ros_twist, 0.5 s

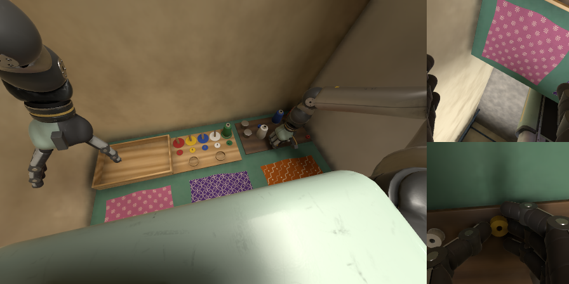R 416 -429 825, 1 1 -100, -1 100 1, 16, tips 0 -16 144, 23 12 145, 0 18 147, -23 12 145. L 314 288 1148, -31 29 -91, 25 -89 -37, 126, tips 0 76 145, 23 -74 147, 0 -74 147, -23 -74 147. Base. Head -12 60. Camera 117 -14 1492, 49 -10 -87, -21 -98 0

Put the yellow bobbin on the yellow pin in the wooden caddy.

right_twist: {linear: {x: -0.002, y: 0.003, z: 0.044}, angular: {x: -0.01, y: 0.01, z: -0.02}}
right_gripper: {position: 0.001}
right_thumb: {thumb_x: 0.000, thumb_y: 0.000, thumb_z: 0.000}
right_index: {index_x: 0.000, index_y: 0.000, index_z: 0.000}
right_middle: {middle_x: 0.000, middle_y: 0.000, middle_z: 0.000}
right_ring: {ring_x: 0.000, ring_y: 0.000, ring_z: 0.000}
left_twist: {linear: {x: 0.000, y: 0.000, z: 0.000}, angular: {x: 0.00, y: 0.00, z: 0.00}}
left_gripper: {position: 0.126}
left_thumb: {thumb_x: 0.000, thumb_y: 0.000, thumb_z: 0.000}
left_index: {index_x: 0.000, index_y: 0.000, index_z: 0.000}
left_middle: {middle_x: 0.000, middle_y: 0.000, middle_z: 0.000}
left_ring: {ring_x: 0.000, ring_y: 0.000, ring_z: 0.000}
cmd_vel: {linear: {x: 0.000, y: 0.000}, angular: {z: 0.000}}
head: {pan: 0.00, tilt: 0.00}
